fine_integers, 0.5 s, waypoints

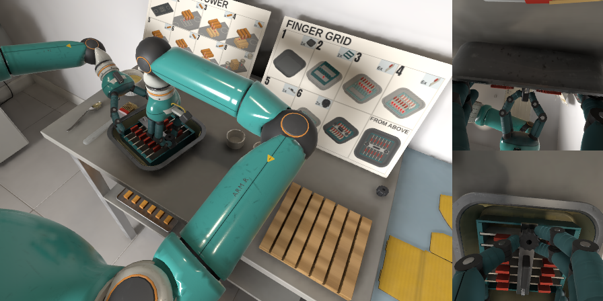R 480 -70 64, 0 1 -100, -95 32 0, 15, tips 0 -17 145, 12 16 146, -12 15 146. L 536 41 49, -41 -78 -48, 90 -43 -6, 126, tips 0 74 146, 12 -73 147, -12 -73 146. Camera 68 -328 594, 61 15 -78, 29 -96 4
47994,-7026,6449,-18196,25492,83,1529,0,-1678,14492,1152,1643,14637,-1151,1480,14589,53617,4144,4903,19640,12842,-12106,12610,0,7410,14564,1151,-7288,14684,-1151,-7258,14633

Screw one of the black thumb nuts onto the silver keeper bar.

47996,-7033,6749,-18250,25476,113,98,0,-92,13799,1152,128,14116,-1152,598,14268,53595,4196,4384,19765,12724,-12072,11517,0,7235,14560,1151,-6881,14742,-1151,-7266,14632
